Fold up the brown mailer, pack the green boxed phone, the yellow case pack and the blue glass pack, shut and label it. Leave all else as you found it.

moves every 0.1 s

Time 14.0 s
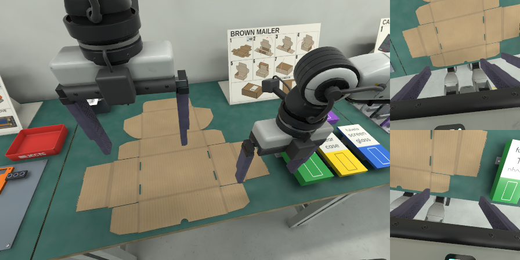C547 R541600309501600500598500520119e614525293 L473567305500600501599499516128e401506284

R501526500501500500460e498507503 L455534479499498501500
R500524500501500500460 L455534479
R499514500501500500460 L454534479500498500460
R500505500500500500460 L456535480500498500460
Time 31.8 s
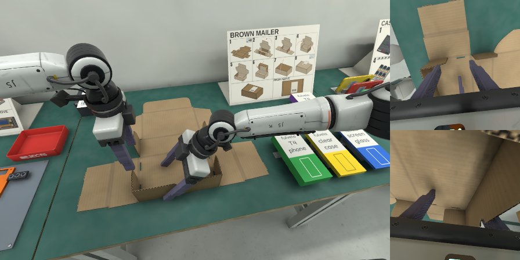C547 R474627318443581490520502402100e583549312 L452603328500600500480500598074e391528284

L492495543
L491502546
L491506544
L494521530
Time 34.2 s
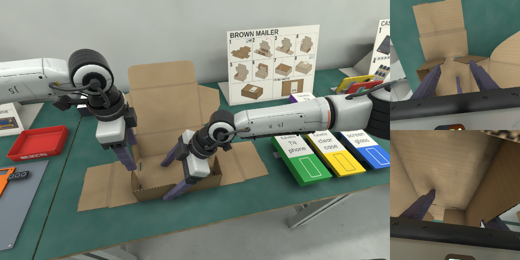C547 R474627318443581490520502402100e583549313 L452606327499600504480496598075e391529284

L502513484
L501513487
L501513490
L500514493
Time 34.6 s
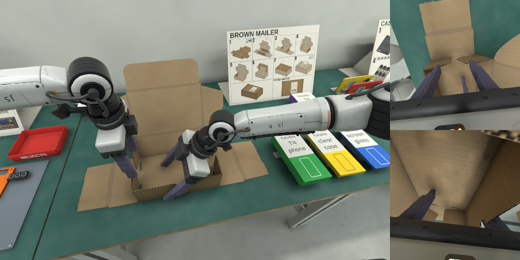C547 R474627318443581490520502402100e583549313 L453607323499600503480497598074e389530283

L499515496496500499491
hold
hold
hold
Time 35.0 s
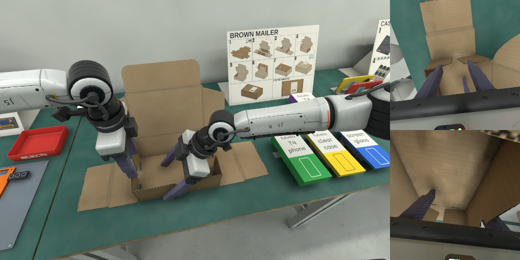C547 R474627318443581490520502402100e583549313 L454608322500600503480497598063e389530283

hold
L498511500496500500500
hold
hold
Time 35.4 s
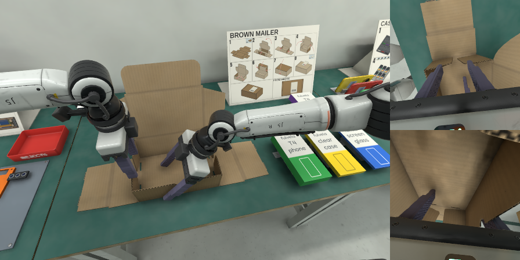C547 R474627318443581490520502402100e583549313 L454608322499600503480497598064e389530283

L498512501497500500489
L498513501497500500476
L498514500
L498514500496500499467
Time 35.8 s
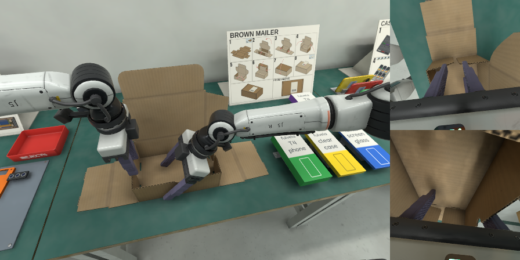C547 R474627318443581490520502402100e583549313 L454610321499600501480499598033e390531283

L498510501
L497509504
hold
hold
hold
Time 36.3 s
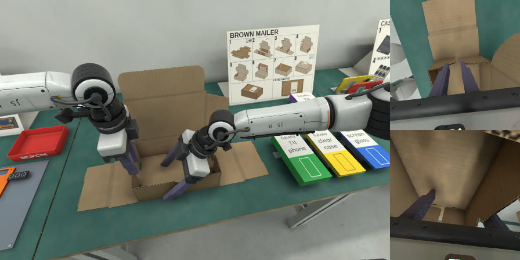C547 R474627318443581490521502402100e583549313 L454610321500600499480501598028e390532283

L498508503498500500500
L498508501495500499500
L498507499494500499500
L499506498494500499500
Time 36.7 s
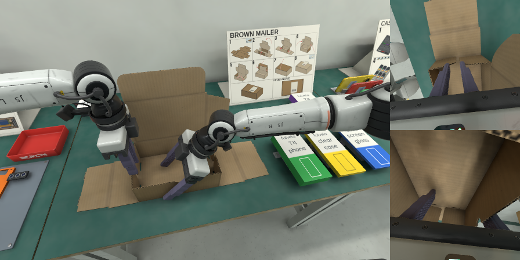C547 R474627318443581490521502402099e583549313 L454610320502600493480507598026e390532284

L499506499496500500500
hold
L499506500
hold
R503503501
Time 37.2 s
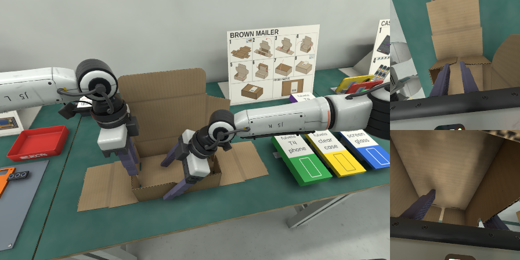C547 R474627318443581490521502402099e583549313 L454610320502600490480510597027e391533284

R510484500
R520462501e519475496
R526449503
R531451505499499499500
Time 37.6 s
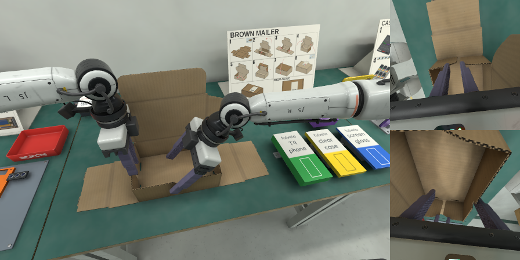C547 R482613318444582489520501402100e591540310 L454610319502599490480510597026e391532284

R536458506501495498500
R541466507504489497500
R545479509507479495500
R548490509509471493460
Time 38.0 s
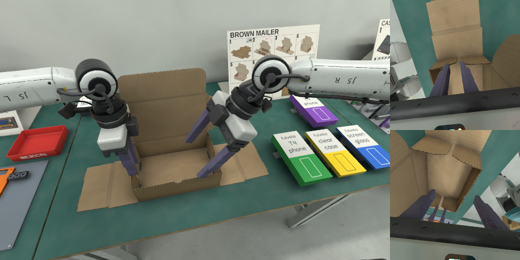C547 R499598322450585486537506407100e603534304 L454610319502600490480510597026e391532284

R550497510511468492460
R551500511511468491460e509492493
R551502511511468491500e507491494
R551503512512468491460
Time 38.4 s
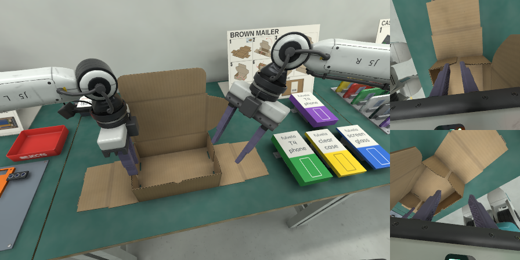C547 R521597326468593481576513436061e607531300 L454610319502599490480510597026e391532284

R550506515512468491460
R549508519512468491460
R547512521511468491460
R545515523511468491500
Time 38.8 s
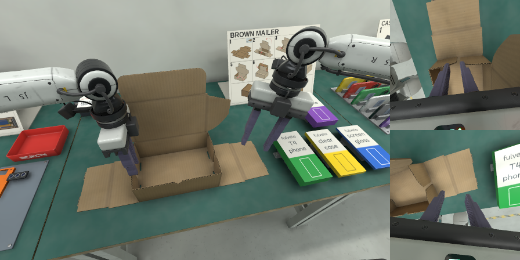C547 R542601334487598488598510482042e611531297 L454610319502599490480510597026e391532284

R542520524512470492460
R537525522511473493479e509503491
R525539515506483495500
R513547508
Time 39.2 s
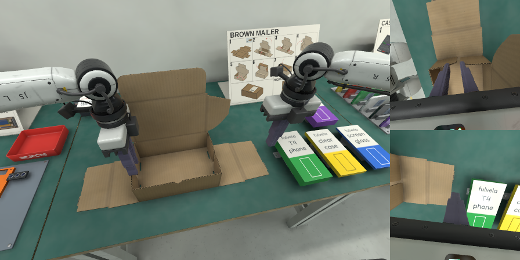C547 R558613342499600499598501520000e614534294 L454610319502600490480510597026e391532284

R505533503
R501511501
R499501500501500500500
hold
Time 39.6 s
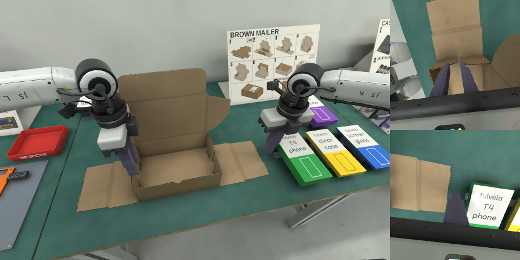C547 R559621343500600500598500521000e614537294 L454610319502600490480510597026e391532284

R500502500
R498511500
R497520500
R497519500
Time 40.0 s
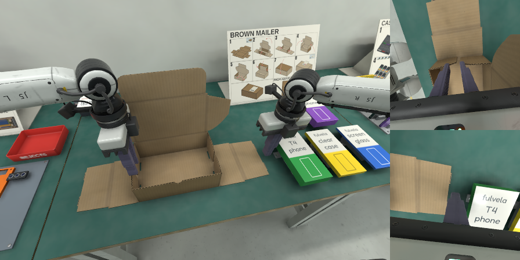C547 R558625343500600500598500521000e613538295 L454610319502599490480510597026e391532284

R498513500
R496506500
R495502499
R493501499
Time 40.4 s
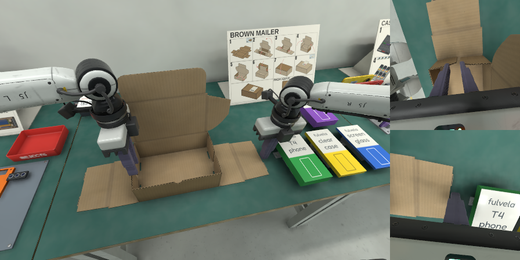C547 R557629343500600500598500521000e612540296 L454610319502600490480510597026e391532284

R494500499500500500500
R496496500
R496491500
R494485499
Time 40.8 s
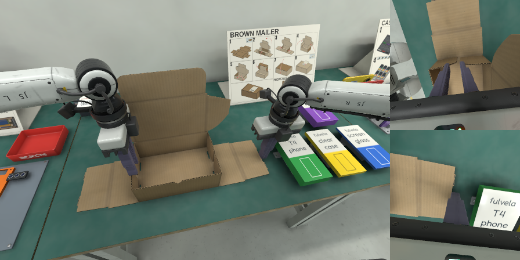C547 R556627342501600500598499520000e611539296 L454610319502599490480510597026e391532284

R492482499
R488480498500500501500
R484479497
R481480497
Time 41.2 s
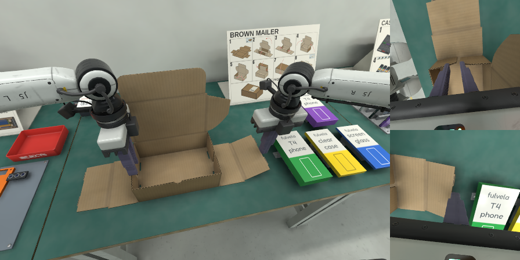C547 R553618342502600501598498520000e611536297 L454610319501599490480510597026e391532284

R477483496499499503525e494492507
R471490495498499509500e499497502
R468495494497500517540e505503496
R475491495496500520540
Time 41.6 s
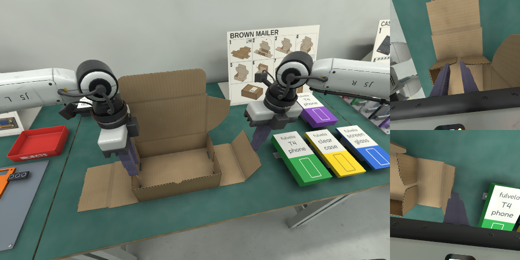C547 R543613339490599498597510520000e610535298 L454610319502599490480510597026e391533284

R483481498496500520540
R483481498496500520540
R480486497496500520540
R476493496497500519524
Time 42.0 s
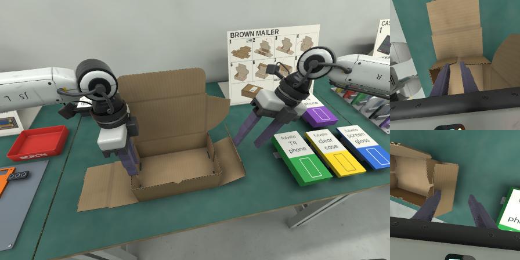C547 R535605338461592492590540519080e616537292 L454610319502599490480510597026e391532284

R471500495497501519500
R464504493496501518500
R460507493497500515492
R461507493499499504500e486503515
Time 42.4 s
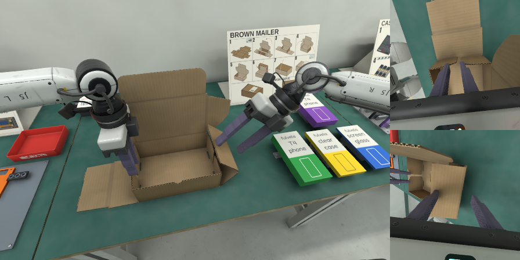C547 R520606335439578488576563516084e615544292 L454610319502599490480510597026e391532284

R466507494501500491485e478493524 Le499500501
R473508495503500484500e472488527
R481509496504500482495
R490512498504500481500
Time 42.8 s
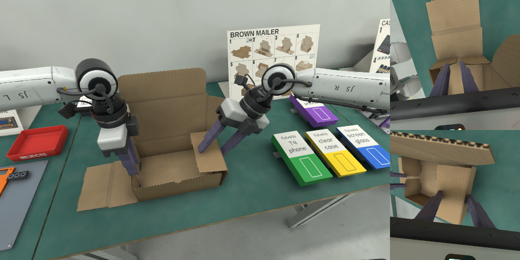C547 R508609332454589491587547518065e604539303 L454610319502599490480510597026e391532284

R496515500504500480495
R500518501504500481500
R502519501503500482488
R505520501503500483500
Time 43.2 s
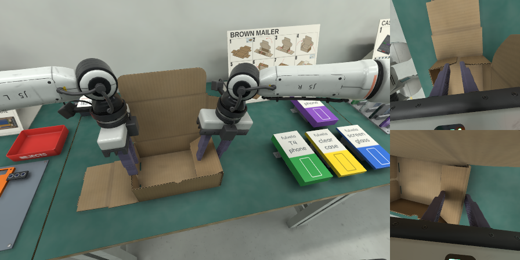C547 R507616332481598497596519520048e590535311 L454610319502600490480510597026e391532284

R507519502503500484490
R510514503502500488485
R510508503501500493500
R509505502501500496500
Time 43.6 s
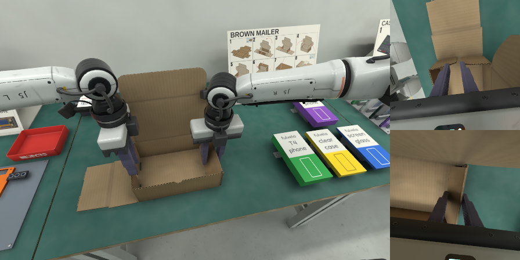C547 R511621333498600500598502520035e582534314 L454610319502600490480510597026e392532284

R507503502
hold
R504502501
R504502501500500499465
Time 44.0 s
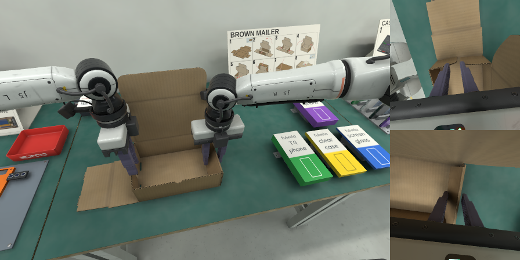C547 R511622333499600501598501520035e582534314 L454610319502600490480510597026e392532284

hold
hold
hold
hold
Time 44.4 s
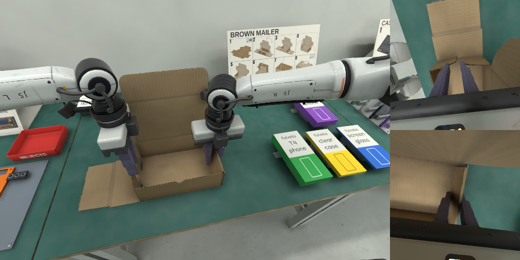C547 R512622333500600501598500520017e582534314 L454610319502600490480510597027e391532284

R500501501
hold
hold
hold
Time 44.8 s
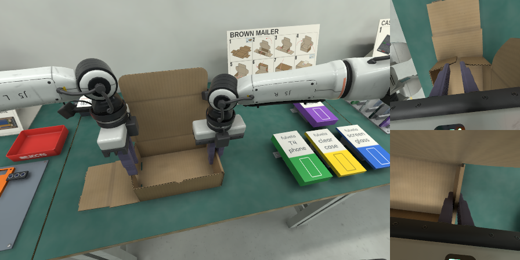C547 R513622333500600501598500520011e582534314 L454610319501600490480510597027e391532284

hold
hold
R497501500
hold
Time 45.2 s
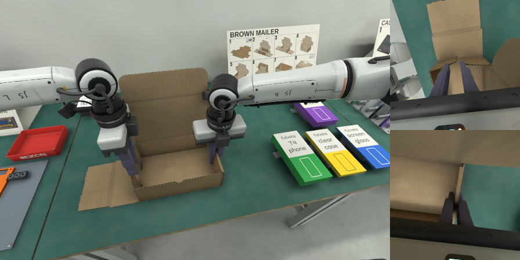C547 R513622333500600501598500520009e582534314 L454610319502600490480510597027e391532284

hold
hold
hold
hold
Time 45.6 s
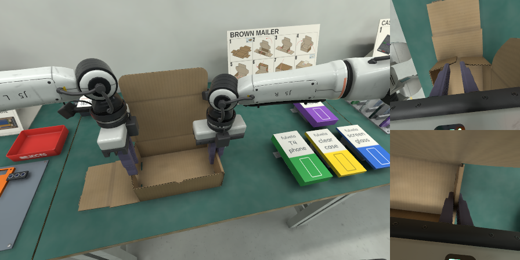C547 R513622333500600501598500520009e582534314 L454610319502600490480510597027e391532284

hold
Le500498500
Le502489501
Le504480501
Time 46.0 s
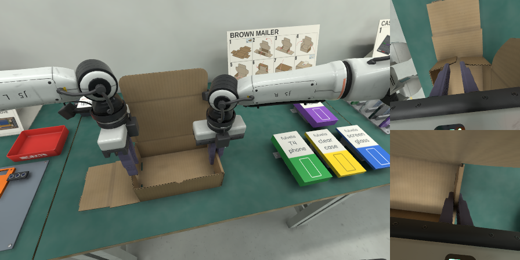C547 R513623333500600501598499520009e582534314 L454611319502600490480510597027e392530284

Le505480501
Le506481501
hold
hold
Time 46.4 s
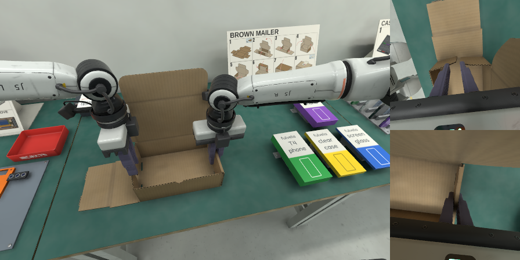C547 R513622333500600501598499520009e582534314 L454610320502600490480510597027e394522285

L504485497500500499500e501489498
L513466495501500497474
L533468498507499489500
L550485500512499479500
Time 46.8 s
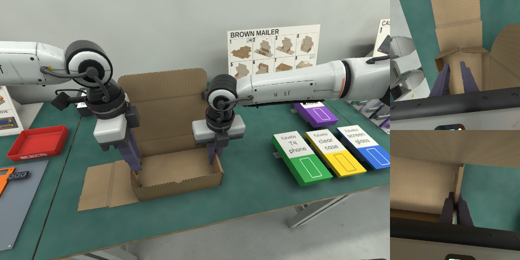C547 R512622333500600501598500520009e582534314 L461600318509599495480507598027e393517282

L554496502513499471500
L551499503510499465500
L547500504508500461500e470541478
L543501505508500461500
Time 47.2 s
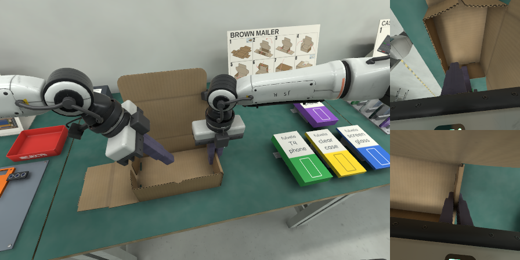C547 R512622333500600501598500520009e582534314 L484599319555583510481501598000e383529276

L536500505507499464500
L531499504506500468500
L528499504506500471500
L528501504506499473500e506562483
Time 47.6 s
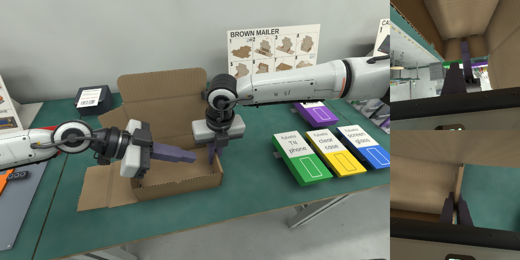C547 R512622333500600501598500520009e582534314 L498598321587547516481501598000e379552268

L528501504506499474500e515566481
L532504506505499480500e525560488
L540512508502499490500e533540506
L537512507e528519515
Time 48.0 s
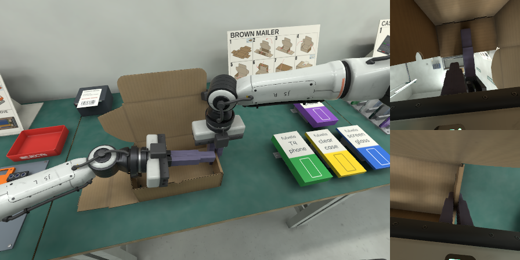C547 R512622333500600501598500520009e582534314 L513601324596520519480500598000e389576266

L519506503e513506509
Le502500502
hold
hold
